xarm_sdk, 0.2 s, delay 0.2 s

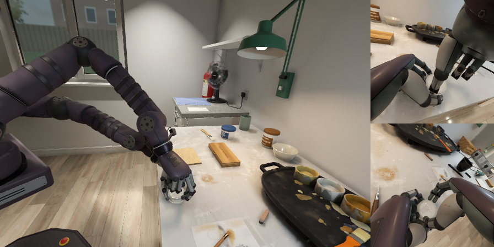R 410 -583 38, 3 6 -100, -1 -100 -6, 46, tips 13 13 139, 24 72 139, 6 75 140, -9 32 67, -22 32 60. L 413 -582 13, -53 -56 -64, -73 68 0, 31, tips 15 -9 140, 15 -71 140, 7 -38 66, -9 -36 58, -23 -36 52. Camera 31 -852 458, 78 51 -35, 56 -83 4
right.set_servo_cartesian([410.0, -582.6, 37.8, -176.5, -1.5, -0.7])
right.set_gripper_position(341)
right.move_thumb(13.0, 12.7, 139.1)
right.move_index(24.3, 72.4, 139.2)
right.move_middle(5.7, 74.7, 139.7)
right.move_ring(-8.6, 32.3, 67.4)
right.move_little(-22.2, 31.8, 60.1)
left.set_servo_cartesian([413.2, -581.7, 13.1, 179.9, -50.3, -133.0])
left.set_gripper_position(229)
left.move_thumb(15.2, -8.5, 139.7)
left.move_index(14.7, -70.7, 140.5)
left.move_middle(6.6, -37.9, 65.6)
left.move_ring(-9.3, -36.1, 57.5)
left.move_little(-23.4, -35.6, 51.8)

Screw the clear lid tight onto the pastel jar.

right.set_servo_cartesian([413.2, -582.6, 34.3, -180.2, -0.1, -32.7])
right.set_gripper_position(207)
right.move_thumb(15.3, 17.1, 138.7)
right.move_index(23.3, 69.1, 140.1)
right.move_middle(5.8, 72.1, 139.8)
right.move_ring(-8.7, 32.2, 67.0)
right.move_little(-22.2, 31.7, 59.8)
left.set_servo_cartesian([414.9, -582.6, 12.5, 180.0, -50.2, -132.8])
left.set_gripper_position(117)
left.move_thumb(14.6, -28.1, 137.6)
left.move_index(16.2, -52.1, 135.3)
left.move_middle(6.6, -37.9, 65.5)
left.move_ring(-9.2, -35.3, 58.0)
left.move_little(-23.4, -35.6, 51.7)
